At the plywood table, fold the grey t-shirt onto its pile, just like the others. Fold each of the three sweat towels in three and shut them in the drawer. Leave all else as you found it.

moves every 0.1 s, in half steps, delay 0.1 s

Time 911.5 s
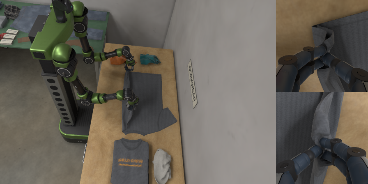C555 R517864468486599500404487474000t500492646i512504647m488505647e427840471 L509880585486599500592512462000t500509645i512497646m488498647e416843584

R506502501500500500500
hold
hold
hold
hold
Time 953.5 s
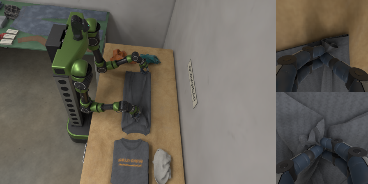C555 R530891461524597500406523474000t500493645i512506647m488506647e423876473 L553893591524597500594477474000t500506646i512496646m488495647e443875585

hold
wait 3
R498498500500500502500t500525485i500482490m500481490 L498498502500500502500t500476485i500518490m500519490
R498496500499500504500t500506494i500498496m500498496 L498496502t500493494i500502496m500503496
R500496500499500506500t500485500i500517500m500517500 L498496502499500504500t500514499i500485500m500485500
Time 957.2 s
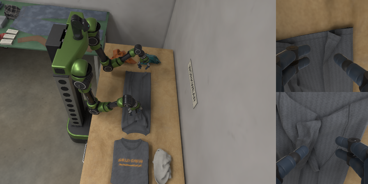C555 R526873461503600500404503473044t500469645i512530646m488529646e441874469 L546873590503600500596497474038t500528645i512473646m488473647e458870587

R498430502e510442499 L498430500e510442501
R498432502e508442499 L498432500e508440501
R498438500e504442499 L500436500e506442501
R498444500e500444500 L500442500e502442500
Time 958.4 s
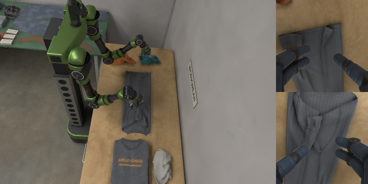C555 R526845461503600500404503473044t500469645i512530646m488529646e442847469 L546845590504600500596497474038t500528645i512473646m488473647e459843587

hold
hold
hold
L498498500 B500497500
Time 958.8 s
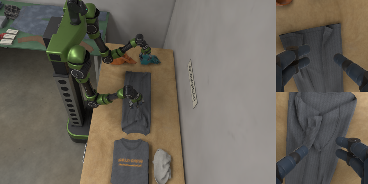C555 R526844461503600500404503473044t500469645i512530646m488529646e441843469 L546844590504600500596497474038t500528645i512473646m488473647e458840587

B500488500
B499474500
B499460500
B499449500
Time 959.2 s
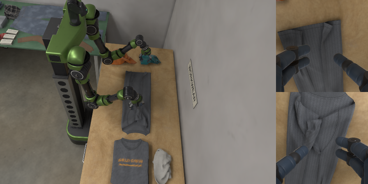C555 R526844456503600499404503473044t500469645i512530646m488529646e441843465 L546844585503600499596496474038t500528645i512473646m488473647e458840582

B499442500
B498438500
B499438500
R497496506 B499443500
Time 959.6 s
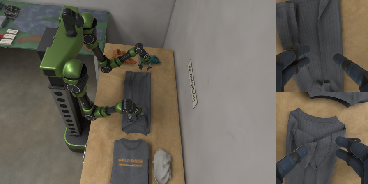C555 R524844429503600500404503474044t500469645i512530646m488529646e440843441 L545844558503600500596497473038t500528645i512473646m488473647e457840559

B499452500
B499463500
B500476500
hold
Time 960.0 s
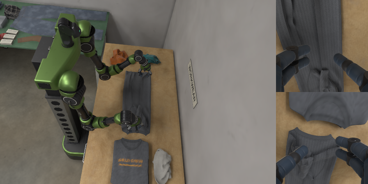C555 R523844410503600501404503473044t500469645i512530646m488529646e439843421 L544844539504600500596497474038t500528645i512473646m488473647e456840538

hold
hold
hold
hold
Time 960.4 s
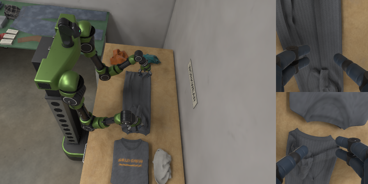C555 R524844411503600500404503473044t500469645i512530646m488529646e439843418 L544844540503600500596497474038t500528645i512473646m488473647e456840536

hold
hold
hold
hold
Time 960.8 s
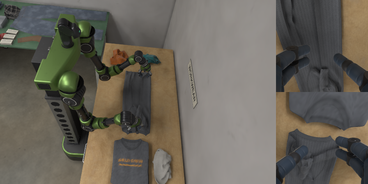C555 R523844410503600500404503474044t500469645i512530646m488529646e439843418 L544844539504600500596497474038t500528645i512473646m488473647e456840536

hold
R498498502t500502500i500499500m500499500 L499498496
R496500501500498500500t500509498i500494499m500493499 L500498486500502500500
R493500505500494500500t500502500i500499500m500499500 L500498472500506500500
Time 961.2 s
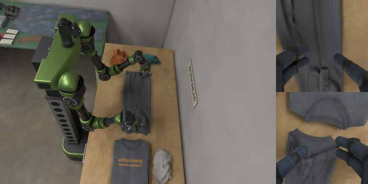C555 R523844410503600500404503473043t500470645i512530646m488529646e439843418 L544844539503600500596497474038t500528645i512473646m488473647e456840535

R493500509500492500500t500509498i500493499m500493499 L502500458500510500500
R490500515500488502500t500498502i500500501m500501501 L504502442500514502500
R489502519500486502500t500498501 L506504428500516502500
R487504520500482502500 L506506414500520502500
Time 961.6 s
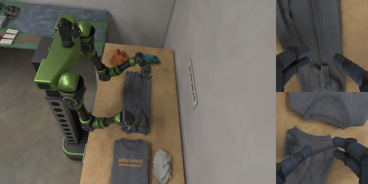C555 R522844412503600500405503469033t500475645i512525646m488525646e438843419 L545844532503600500595497468038t500528645i512473646m488473647e457840534

R487506522500482502500 L507506406500520500500
R484506524500480502500 L508510402500522500500
R484508524500480502500 L508512400500522502500
R484510524500480502500 L508514400500524502500
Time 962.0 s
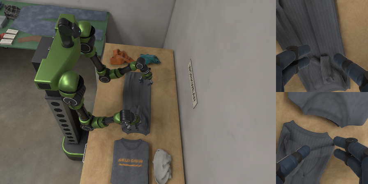C555 R520845416502600500409501459037t500472645i512527647m488526647e437844419 L547846517502600500591498458038t500528645i512473646m488473647e458839530

R484512524500480500500 L508516400500524502500
R484514524500480500500 L508518402500522500500
R484516524500480500500 L507520404500522500500
R484516524500478502500 L507520404498522500500
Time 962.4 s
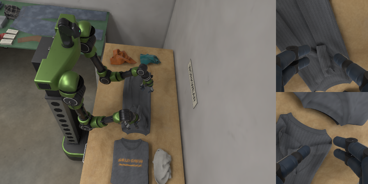C555 R518847419501600500414501449037t500472645i512527647m488526647e435844420 L548849501501600500584500446038t500528645i512473646m488473647e460838525

R484518526500478502500 L507522406498522502500
R484518526500478502500 L507522406498522500500
R484520526500480500500 L507524408500522500500
R484520524500480500500 L507524408500522500500
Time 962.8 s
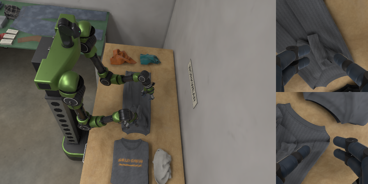C555 R516850423500600499421500439037t500472645i512527647m488526647e432844420 L550852486500600500577500436038t500528645i512473646m488473647e463837521

R484522524502478500500 L507524408500522500500
R484524526502478500500 L509526406500524500500
R484528528502476500500 L509530404500524500500
R482532530502476500500 L510532398500526500500
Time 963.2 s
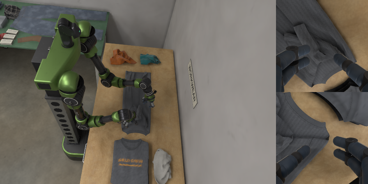C555 R514854427500600500429500430037t500472645i512527647m488527647e429845421 L552857471500600501568501427038t500528645i512473646m488473647e466834515

R482538530502474500500 L509538396502526498500
R480544529502474500500 L509540394502526498500
R482550530502474498500 L509544396504526499500
R482552528502476498500 L509546404504524501500
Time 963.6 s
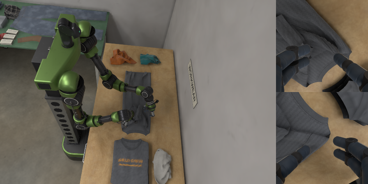C555 R511861432500600501439500421037t500472645i512527647m488527647e425845421 L554863454500600503557502418038t500528645i512473646m488473647e470830508

R484554524504478499500 L508548414504522501500
R487554520504480501500 L506548430504518499500
R490554517504484501500 L504548446504516499500
R492554513502488498500 L501548464504512499500
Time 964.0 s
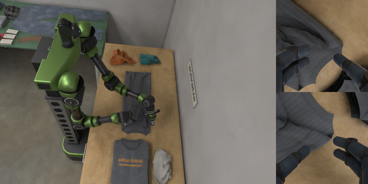C555 R509870435500600502450502414037t500472645i512527647m488527647e420845422 L555871440500600506547505412038t500528645i512473646m488473647e475825500

R495552509502492498500 L499548476504510501500
R495552507502494498500 L498546486
R497552506504496499500 L497546490502504500500
R497550504504496501500 L497544493502504498500
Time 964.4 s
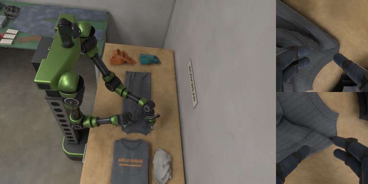C555 R508878437500600504454503411037t500472645i512527647m488527647e417844422 L556879436500600508542508410038t500528645i512473646m488473647e477822497

R497546504 L499542494
R498540502502498500500 L499536496502502498500
R498534502 L498530498
R498524502 L498520500
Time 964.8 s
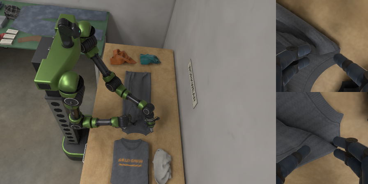C555 R508886437500600506455505411037t500472645i512527647m488527647e415844422 L556886435500600510541509409038t500528645i512473646m488473647e478820495

R498516502 L498514502
L498506502500500500500
hold
hold
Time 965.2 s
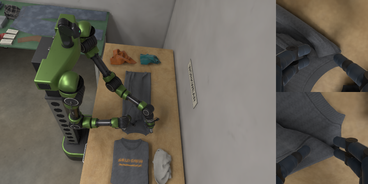C555 R508889437500600506456505411037t500472645i512527647m488527647e415844422 L556889435500599510541509409038t500528645i512473646m488473647e478820495

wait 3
L499498504
hold
hold
R498504502 L497504504
R496510501 L500510502
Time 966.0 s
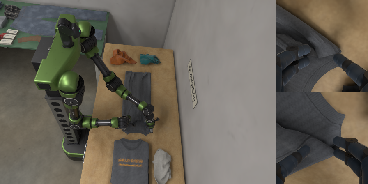C555 R508889437500600506455505411037t500472645i512527647m488527647e415844422 L556889435500599510541509409038t500528645i512473646m488473647e478820495

R496518501 L500516502
R496522501 L502518502
R496524501 L502522502
R494524501 L504522503
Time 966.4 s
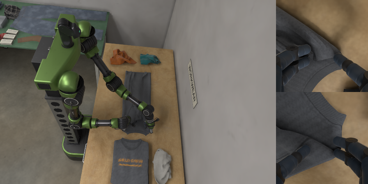C555 R508892437500600506455505411037t500472645i512527647m488527647e414844422 L556891435500599510540509409038t500528645i512473646m488473647e479819494

R494522501 L504522503
R496518501 L502518502
R496512501
hold
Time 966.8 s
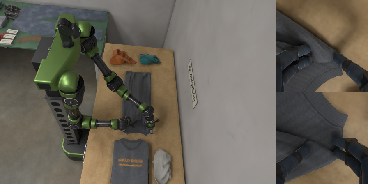C555 R507895437500600506455505411037t500472645i512527647m488527647e413844422 L557895435500599510540509409038t500528645i512473646m488473647e481817494

L497502504
R498502502
Ri500501500m500501500
Lm500501500
Rt500505500i500495500m500495500 Lt500496500i500504500m500505500
R499502504i500496500 L497502504
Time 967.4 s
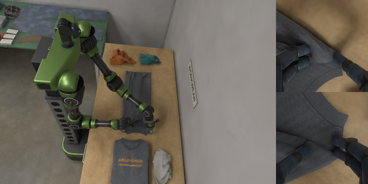C555 R507896437500600506456505411037t500472645i512526646m488526647e413844422 L557895435500600510540509409037t500527645i512473646m488473646e481817494

Ri500496500m500495500 L497504506t500496500i500504500m500505500
R501502506t500505500i500496500m500495500 Lt500496500i500504500m500505500
Rt500505500i500496500m500495500 L497502506t500496500i500504500m500505500
R501502506t500505500i500496500m500495500 L495502505i500504500m500505500
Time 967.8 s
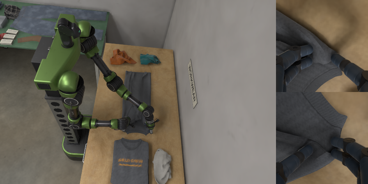C555 R507896437500600506455505411028t500477645i512522646m488521647e413844422 L557895435501600510540509409028t500523645i512478646m488478647e481817494

Rt500505500i500496500m500495500 L495502507t500497501i500504500m500505500
R499502506t500505500i500496501m500495500 Lt500497501i500504500m500505500
R499502506t500505500i500496501m500495500 L495502507t500496501i500504501m500506500
Rt500506500i500496500m500495500 L495502507t500495500i500504500m500506500
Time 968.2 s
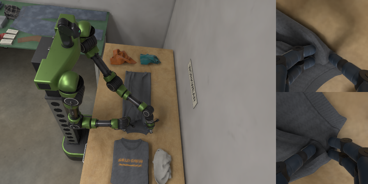C555 R508896438500600506455505411019t500481646i512518646m488516647e414844422 L557895436501600510540509409020t500519645i512482646m488482647e480818494

R499504506t500506500i500495500m500495500 Lt500495500i500505500m500506500
Rt500506500i500495500m500495500 L495502507t500495500i500506500m500506500
R499504504t500501499i500495500m500495500 Lt500495500i500505500m500507499
Ri500494500m500494500 Lt500495500i500506500m500507499
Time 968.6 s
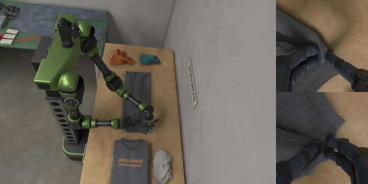C555 R508896439500600506455505411010t500485646i512514647m488511647e414844422 L556895436501600510540509409010t500514646i512487647m488487647e480819495

Rt500500499i500494499m500494499 Lt500494500i500506500m500507499
Ri500494500m500494500 Lt500494500i500506500m500506500
Ri500494500m500494500 Lt500494499i500507499m500506499
Rt500501500m500494500 Lt500499499i500508499m500508499
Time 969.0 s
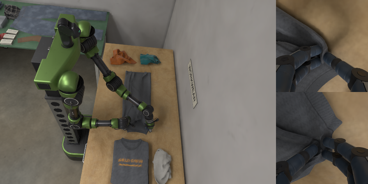C555 R508896439500600506455505411006t500484646i512509647m488506647e414844422 L556895437501600510540509409001t500510647i512491648m488492648e479819495

Ri500494500 L497504504t500492497i500507497m500507497
Ri500493500 Lt500481491i500515493m500515493
Rt500506498i500495498m500494497 Lt500471484i500522488m500522488
Rt500518492i500488493m500486492 Lt500470481i500524486m500523486
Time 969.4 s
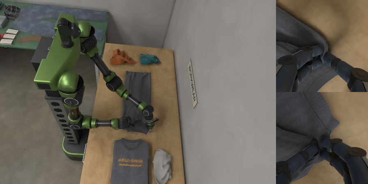C555 R508896439500600506455505411003t500484646i512505648m488502648e414844422 L556895437501600510541509409000t500509646i512494648m488494648e479819495

Rt500527486i500481488m500479488
Rt500529484i500479488m500478487 Lm500523487
R498502502 Lt500473483
hold
R498498502 L497498504
R497492506 L497492508
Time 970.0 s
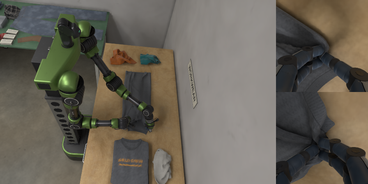C555 R508896439500600506455505411000t500486645i512503646m488500646e414844422 L556895437501600510541509409000t500507645i512495647m488495647e479819495

R497482510 L498482512
R496474514498500500500 L500474514498500500500
R496466516 L500466516
R496464516 L500464516496500499500
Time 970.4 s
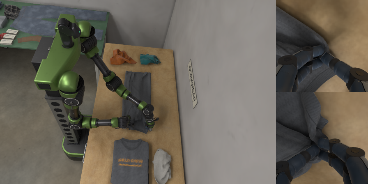C555 R508893440500600506455505411000t500488644i512501645m488500646e414844421 L556893438500600510541509409000t500507645i512495647m488495647e478820496

R496462518498500500500 L499462518
R497462518 L502462516
R498464516498500500500 L500464516498502502500
R498468514498500500500 L500470514
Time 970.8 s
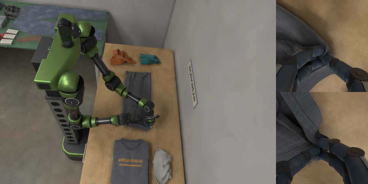C555 R508887443500600505455504411000t500488644i512501645m488500646e414844421 L557887441501600508541507409000t500506645i512495647m488495647e477823499

R496476512 L501476510498500500500
L499484508
hold
hold
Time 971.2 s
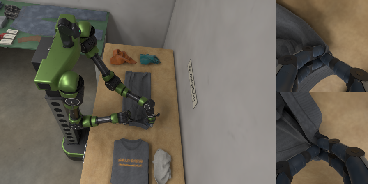C555 R507884444500600504455503411000t500488644i512501645m488500646e414844421 L557884442501600507540506409000t500506645i512495647m488495647e476824500

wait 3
R498498502
R497492504498500500500 L499494504498500500500
R497486506 L499486506
R496474512496500499500 L500474514496500501500
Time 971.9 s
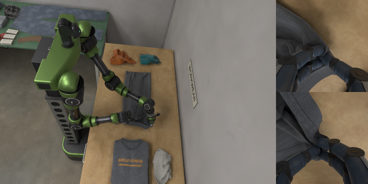C555 R507883444500600504455503411000t500488644i512501645m488500646e415844421 L557883442501600507540506409000t500506645i512495647m488495647e476824500

R496464516 L501464518494500501500
R495454522496500499500 L503454525492500501500
R495450523 L502450527
R494448525496502501500 L502448529494498499500
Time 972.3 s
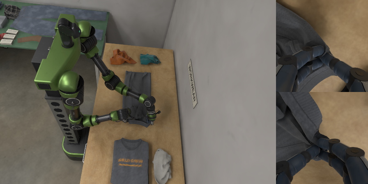C555 R507878447500600502455502410000t500488644i512501645m488500646e415844421 L557878445500600503540503409000t500506645i512495647m488495647e476825502

R494448525 L502448529494498499500
R496448528 L500448528
R496448528 L500448528
R496448528500502500500 L500448528498498500500
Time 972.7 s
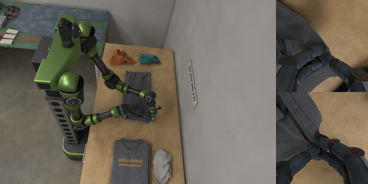C555 R506870451500600500455500411000t500488644i512501645m488500646e419845421 L558869449501600500541500409000t500506645i512495647m488495647e475827505

R498448528 L500448528
R498448528500502500500 L500448528500498500500
R498450528500502500500 L500448528500496500500
R498450530500504500500 L500448528
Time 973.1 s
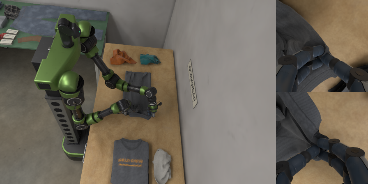C555 R506861455500600500454500411000t500488644i512501645m488500646e423845421 L558861454501600500542499409000t500506645i512495647m488495647e475827507

R498450530 L500450530
R498452530 L500452530500498500500
R498454528500502500500 L500454528
R497462524500502500500 L499462524502496500500
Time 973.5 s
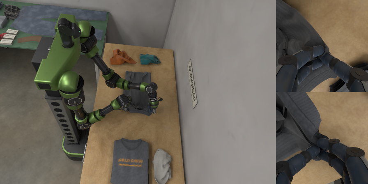C555 R506854460500600500452500412000t500488644i512501645m488500646e428845423 L558853458501600499544499410000t500506645i512495647m488495647e476827508

R497472518 L497472518
L499484510
R499492504
hold
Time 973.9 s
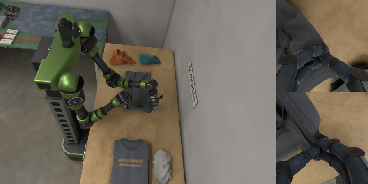C555 R506850462500600500451500413000t500488644i512501645m488500646e431844424 L559849461500600500545500411000t500506645i512495647m488495647e477826509

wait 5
L496498499
hold
hold
L498498500
hold
hold
B500502500
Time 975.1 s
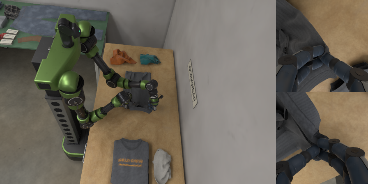C555 R506849462500600500451500413000t500488644i512501645m488500646e432844424 L558849461500600500545500411000t500506645i512495647m488495647e477826509

B500510500
B500521500
R497498508 L499498508498500500500 B500532500
B500542500
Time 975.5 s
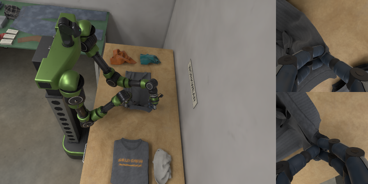C555 R507849467500600501451501413000t500488644i512501645m488500646e432844428 L559849465500600501545501411000t500506645i512495647m488495647e477826513

B500551500
B499558500
B499564500
B500568501
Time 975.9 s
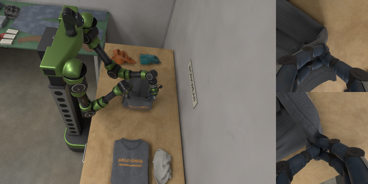C555 R507849490500600500451500413000t500488644i512501645m488500646e432844448 L559849488500600500545500411000t500506645i512495647m488495647e478826533

B500570501
B500570500
B499568500
B500564500
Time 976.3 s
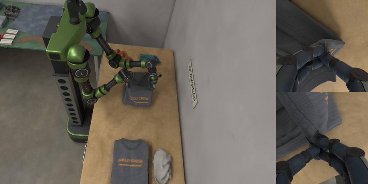C555 R507849519500600500451500413000t500488644i512501645m488500646e433844477 L560849518500600500545500411000t500506645i512495647m488495647e478826562

L496498497 B500559501
B500552500
B499544500
B500534500
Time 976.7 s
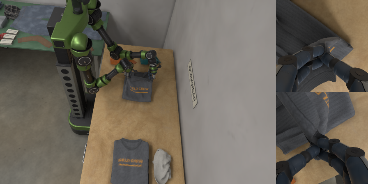C555 R508849543500600500452500413000t500488644i512501645m488500646e433844502 L560849542500600499545499411000t500506645i512495647m488495647e479826587

B500524500
B500512500
hold
hold
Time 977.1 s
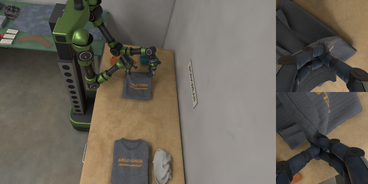C555 R508849552500600500452500413000t500488644i512501645m488500646e433844513 L560849551500600499545499411000t500506645i512495647m488495647e479826598

hold
hold
hold
hold
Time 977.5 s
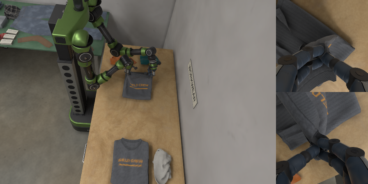C555 R508849551500600500452500413000t500488644i512501645m488500646e433844513 L560849549500600500545500411000t500506645i512495647m488495647e479826598

hold
hold
hold
R497502504 L497502504
